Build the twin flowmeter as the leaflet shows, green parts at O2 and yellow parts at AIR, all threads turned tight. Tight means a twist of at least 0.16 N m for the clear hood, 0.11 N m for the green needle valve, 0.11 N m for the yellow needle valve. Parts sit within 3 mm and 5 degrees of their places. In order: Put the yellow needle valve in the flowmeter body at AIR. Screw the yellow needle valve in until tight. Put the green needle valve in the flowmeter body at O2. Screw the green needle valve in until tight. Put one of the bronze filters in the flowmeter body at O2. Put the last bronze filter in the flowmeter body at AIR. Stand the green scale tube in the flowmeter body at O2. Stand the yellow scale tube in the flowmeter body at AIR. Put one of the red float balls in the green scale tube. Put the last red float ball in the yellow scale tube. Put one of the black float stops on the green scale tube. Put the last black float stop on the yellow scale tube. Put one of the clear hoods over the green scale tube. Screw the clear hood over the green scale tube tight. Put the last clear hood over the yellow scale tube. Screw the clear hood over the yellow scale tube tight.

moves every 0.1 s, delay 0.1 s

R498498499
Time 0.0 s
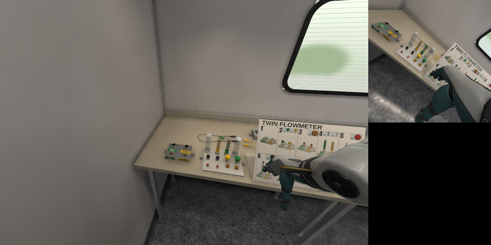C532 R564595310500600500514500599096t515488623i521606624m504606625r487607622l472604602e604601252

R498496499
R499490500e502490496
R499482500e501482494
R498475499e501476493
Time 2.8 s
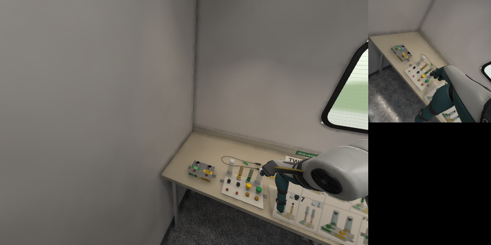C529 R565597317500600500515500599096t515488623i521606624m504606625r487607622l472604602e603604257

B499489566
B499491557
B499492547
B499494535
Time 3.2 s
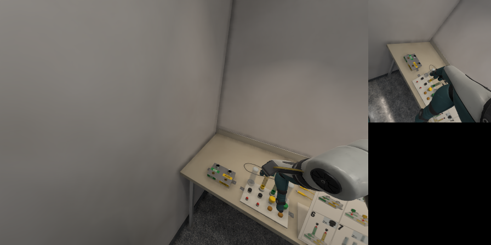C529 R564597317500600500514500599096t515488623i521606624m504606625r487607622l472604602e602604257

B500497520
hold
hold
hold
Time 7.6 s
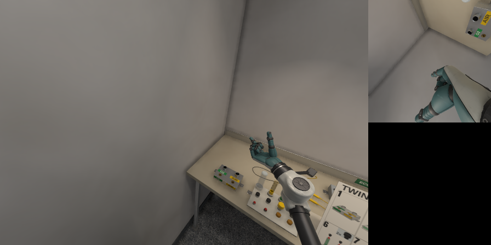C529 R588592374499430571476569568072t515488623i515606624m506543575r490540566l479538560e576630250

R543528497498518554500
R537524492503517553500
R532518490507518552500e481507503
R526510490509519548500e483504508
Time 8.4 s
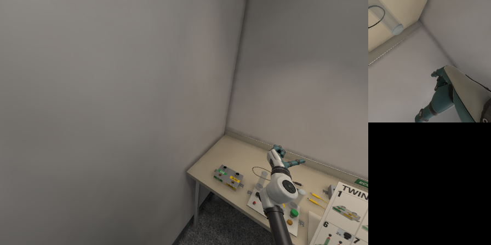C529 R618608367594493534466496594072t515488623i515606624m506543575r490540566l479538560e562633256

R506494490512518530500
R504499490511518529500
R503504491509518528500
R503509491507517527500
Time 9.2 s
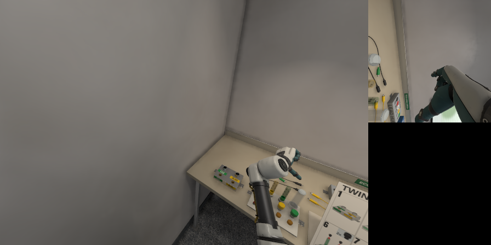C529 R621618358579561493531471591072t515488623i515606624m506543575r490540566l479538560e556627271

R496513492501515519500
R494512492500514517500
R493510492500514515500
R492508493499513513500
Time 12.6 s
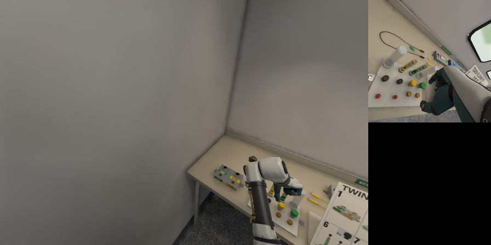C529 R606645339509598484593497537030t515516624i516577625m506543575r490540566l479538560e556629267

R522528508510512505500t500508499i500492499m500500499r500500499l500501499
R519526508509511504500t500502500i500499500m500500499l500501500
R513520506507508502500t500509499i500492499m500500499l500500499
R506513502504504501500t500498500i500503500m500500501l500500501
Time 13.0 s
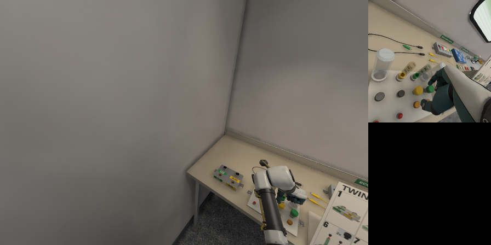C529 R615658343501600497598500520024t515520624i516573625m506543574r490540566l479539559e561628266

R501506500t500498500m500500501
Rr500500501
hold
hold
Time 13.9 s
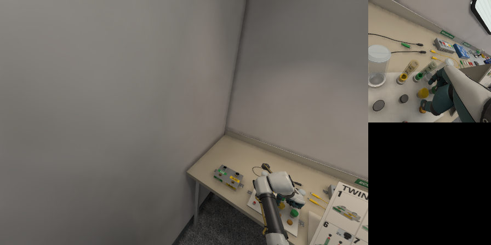C529 R616665344500600500599500517026t515518624i516575625m506543574r490540566l479539560e561629265

R499507499
R499503499
hold
hold
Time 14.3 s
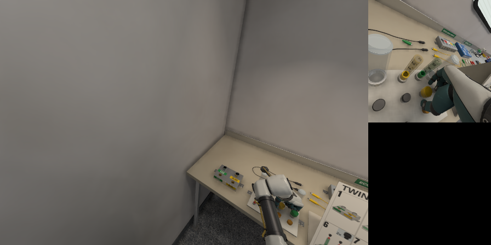C529 R616668344500600500599500517026t515518624i516575625m506543574r490540566l479539560e561629264

Rt500505500i499496500
hold
Rt500505500
Rt500504500i500496500
Rt500503500
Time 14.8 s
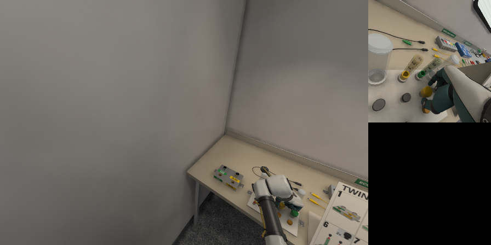C529 R616668344500600500599500517018t515525624i515571625m506543574r490540566l479539560e561629264

Rt500503500i500496500
Rt500503500i500497500
Rt500504500i500497500
Rt500504500i500497500
Rt500499500i500496500
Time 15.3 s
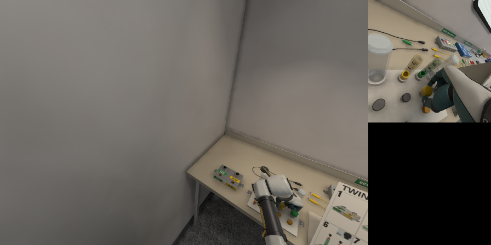C529 R616668344500600500599500517014t515527624i515568625m506543574r490540566l479539560e561629264

Rt500503499i500498499r500500499l500500499
Rt500509498i501493498m500500498r500500498l500500498
Rt501515496i502489497m500500497r500500497l501500497
Ri502488497m500500497r500500497
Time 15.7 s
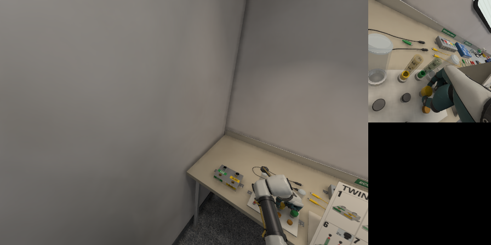C529 R616668344500600500599500517012t515528624i515567625m506543573r490540565l479539559e561629264

Rt501514496m500500497r500500497l501500497
Ri501488497m500500497r500500497
R499498500m500500497r500500497l500500498
Rm500500497r500500497l500500498
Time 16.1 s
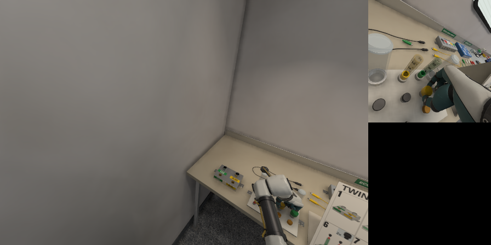C529 R616668344500600500599500517011t515529624i515566625m506543569r490540561l479539556e561629265

hold
Rm500500497r500501497l500501498
R499497499
R499493499t502513497m500500497l500501498
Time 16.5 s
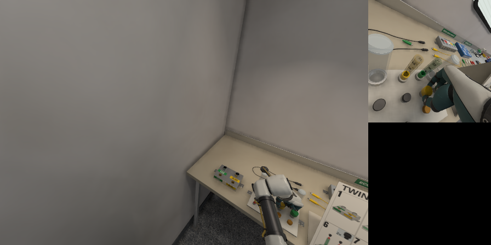C529 R616668344500600500599500517011t515529624i515567625m506544566r491540558l479540553e561629265

R499488499
R498478500500498500500m500501498r499501499l500501499
R494470500500496500500
R483469503500492500500
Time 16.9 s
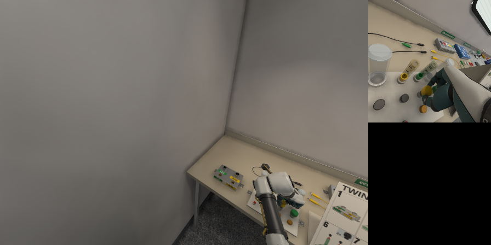C529 R615660344500600500598500520011t516529624i515567625m506544563r490541557l478541552e562629265

R471474506500488500500r500502499l500501499
R463481510500484500500
R459488514500482500500
R460494517500482500500
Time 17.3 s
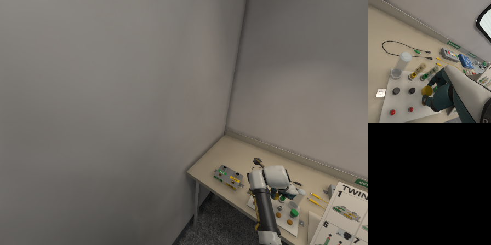C529 R601653348500600500591500541011t516529624i515567625m506544563r490543556l478542551e553630266

R463497518500482500500
R466499519500482500500
R467500521500482500500
R467501524500482500500
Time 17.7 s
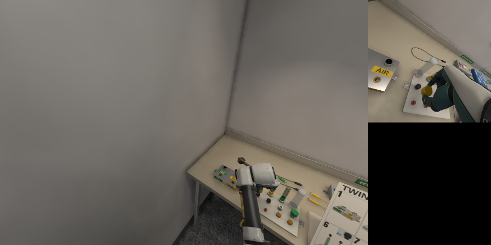C529 R587653357500600500578500563011t516529624i515567625m506544563r490543556l478542551e544629269

R468502526501482500500
R469504529501482500500
R470506531500482500500
R474508530500485500500
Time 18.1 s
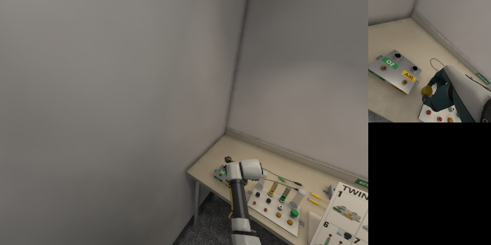C529 R574655370500600500558500581011t516529624i515567625m506544563r490543556l478542551e539625275

R479509527501488500500
R486508518501492500500
R492506510501495500500
R497503503t500513496i502487496
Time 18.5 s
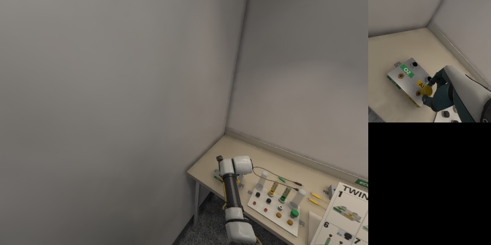C529 R568659378500600500547500588011t516529624i515567625m506544563r490543556l478542551e538621279

R499500500
hold
hold
R499499499
R499500498
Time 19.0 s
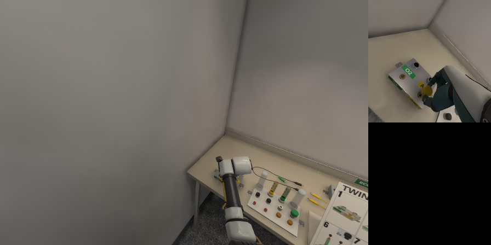C529 R568660379500600500547500588011t515529624i515566625m506544563r490543556l478542551e538621280

R499502497
R499503498
R499503499
R499503499
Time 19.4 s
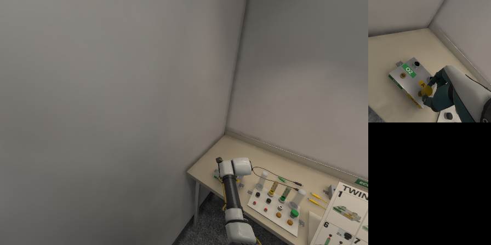C529 R568661378500600500547500588011t515529624i515566625m506544563r490543556l478542551e538622279

R499503499
R499503499
R499503499
R499504499
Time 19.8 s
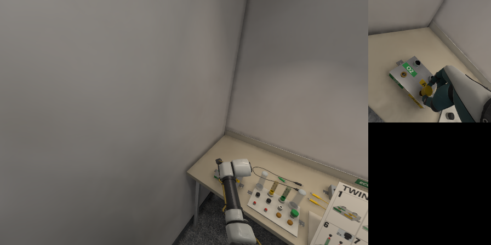C529 R568663378500600500547500588011t515529624i515566625m506544563r490543556l478542551e538622279

R499504499
R499503499
R498503499
R498503499
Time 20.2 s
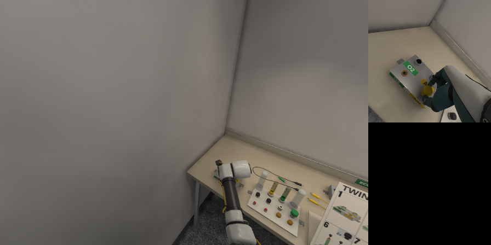C529 R568665378500600500547500588011t515529624i515566625m506544563r490543556l478542551e538622279

R499502499
R499500499
hold
hold
Rt501507498i501493498m500500501r500500501l500500501
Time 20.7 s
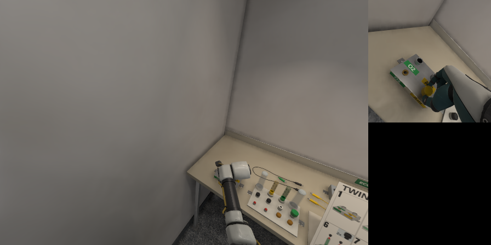C529 R568666378500600501547499588012t515529624i515566625m506544563r490543556l478542551e538623279

Rt500496500i500504500m500500502r500499502
Rt498495500i502505500m500500503l500499502
Rt493497500i507503500m500500503r500499502l501499502
Rt487502500i513498500r500500502
R499497499500500500500t485507500i514493500m500500502r500500502l501500502
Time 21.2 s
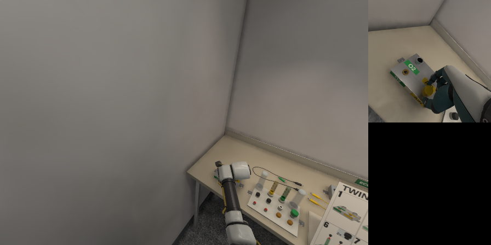C529 R568667378500600500547500588017t508525624i522570625m506544567r490542559l478541553e538623278

Rt490509500i510492500r500500502
Rt499510500i502491499m500500502
Rt508513499i495488497
Rt511514498i492486496r500500501
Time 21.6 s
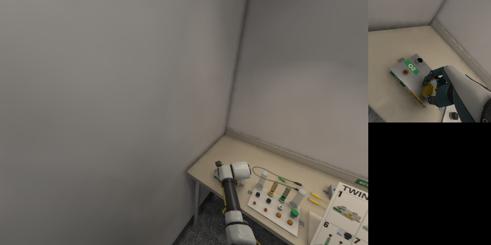C529 R568667378500600500547500588002t501536624i531560624m506544569r490542560l479541555e538623278

Rt512508499i493489497l500500501
Ri494490497
Rt512508498i493490496m500500501
R499499499t512510497
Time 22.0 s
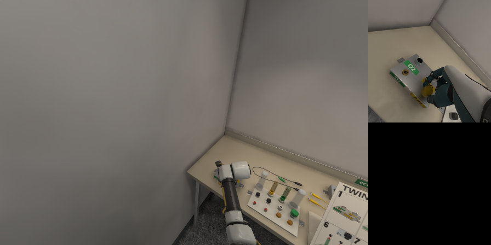C529 R568667378500600500547500588005t504533625i527562625m506544569r490542561l478541555e538623278

Rt512511496i493489495
Rt513512496i494488495
Ri494488495
Rt511515495i496487495
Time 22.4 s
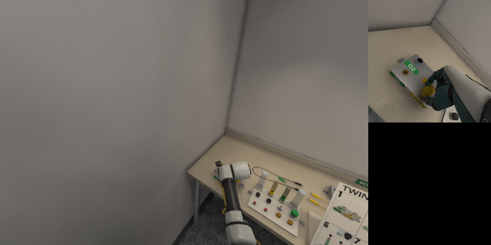C529 R568667378500600500547500588011t511529625i520565625m506544570r490542561l478541555e538623278

Ri497486496
Rt502499500i497501500
Rt501496500i499504500
Rt499495500
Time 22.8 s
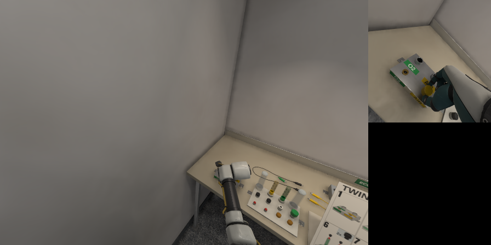C529 R568667378500600500547500588014t515527625i515568625m506544570r490542561l478541555e538623278

Rt495497499i505502499
Rt489501500i511499500
Rt485506500i514495500
Rt487508500i513493500r500500501
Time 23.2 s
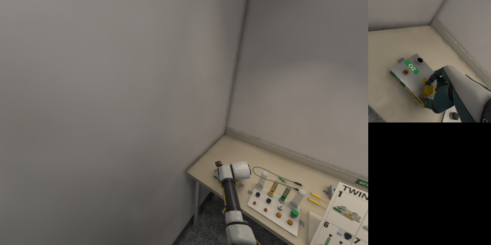C529 R568667378500600500547500588015t504526625i526569625m506544570r490542561l478541555e538623278

Rt495509499i505492499
Rt505512499i497489498
Rt511514498i492486496
Rt512509499i493489497
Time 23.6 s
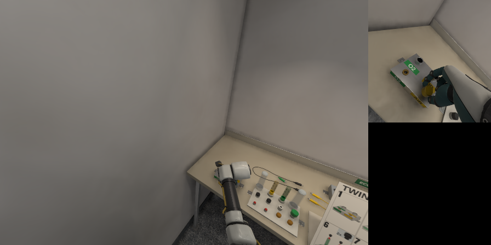C529 R568667378500600500547500588002t501536624i530560624m506544570r490542562l478541556e538623278

Rt512508499
Rt512509499
Rt512510498i494489496
Rt512510497i493489496
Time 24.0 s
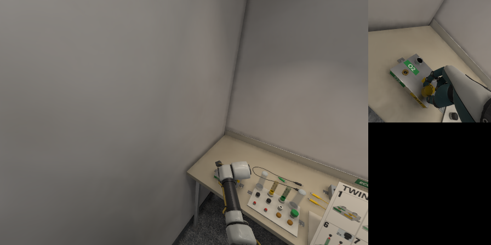C529 R568667378500600500547500588005t504533625i527562625m506544570r490542562l478541556e538623279

Rt513511496i493489495
Rt512513495i493488495
Rt511514495
Rt510515495i496486495
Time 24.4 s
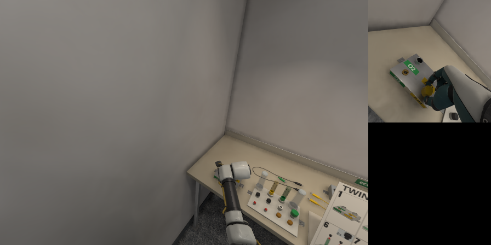C529 R568667378500600500547500588011t512529624i518566625m506544570r490542562l478541556e538623278

Rt503500500i496501500
Rt501497500i498503500
Rt500496500i500505500
Rt498497500i503503500
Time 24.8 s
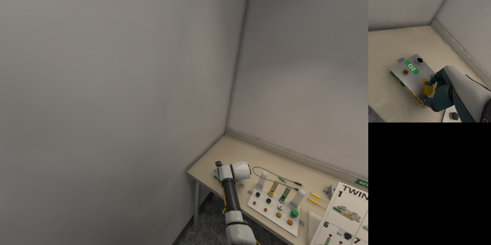C529 R568667378500600500547500588015t515527625i515569625m506544570r490542562l478541556e538623278

Rt492499500i508500500
Rt486504500i513496500
Rt485507500i514493500
Rt491509499i508492499
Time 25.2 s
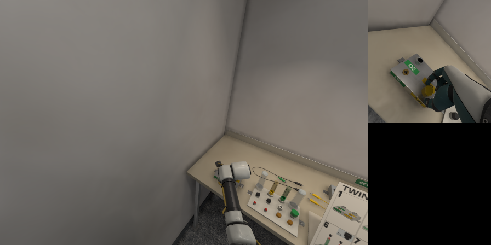C529 R568667378500600500547500588013t501528625i528567625m506544570r490542562l478541556e538623278

Rt501511499i500490498
Rt509514498i494487497
Rt512514498i493486496
Rt512508499i494490497
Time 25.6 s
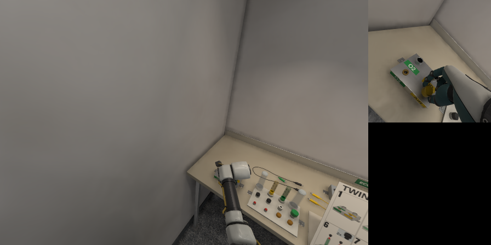C529 R568667378500600500547500588001t501536624i529560625m506544570r490542562l478541556e538623278

Rt512508499i494490496
Rt512508498i493490496
Rt513510497i493490495
Rt513511496i493489495
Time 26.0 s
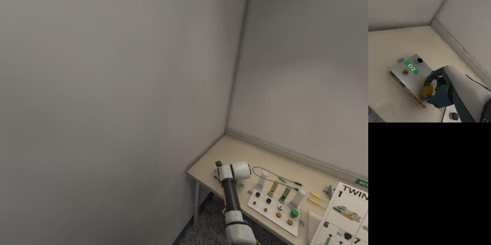C529 R568667378500600500547500588006t505533624i525563625m506544570r490542562l478541556e538623278

Rt513511496i494488495
Rt512513496i494487496
Rt511514496
R498498499t509515495i498486496
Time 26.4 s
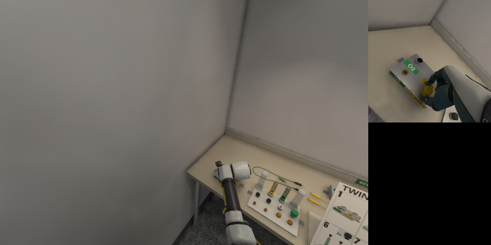C529 R568667378500600500547500588011t513529625i517566625m506544570r490542562l478541556e538623278

Rt501498499i498501499
Rt500495499i500504499
Rt498495500i501504500
Rt494498500i506502500
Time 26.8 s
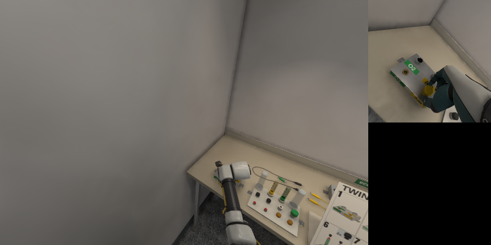C529 R568667378500600500547500588017t515525624i516570624m506544570r490542562l478541556e538623278

Rt488502500i511498500
Rt485507500i514494500
Rt489509500i511492500
Rt497510500i504491500
